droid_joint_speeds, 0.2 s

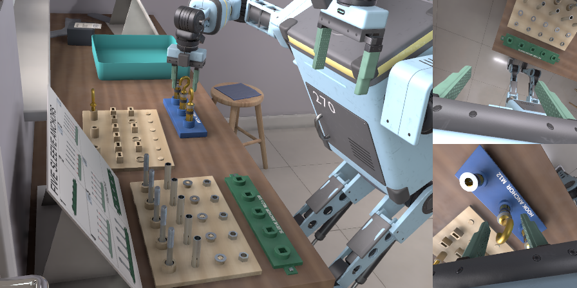R joints 83 91 -50 128 -89 91 -17, 362 -425 118, 1 -1 -100, -81 58 -1, 54. L joints 25 138 39 107 144 -96 41, 368 278 419, 0 0 -100, 0 -100 0, 110. Torso joints 344. Base. Camera 907 907 689, -40 -79 -47, -91 41 9

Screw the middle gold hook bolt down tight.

[-0.08, 0.01, 0.08, -0.01, 0.03, -0.02, -2.14, 0.51, 0.00, 0.00, 0.00, 0.00, 0.00, 0.00, 0.00, 0.00, 0.000, 0.000, 0.000, 0.00]
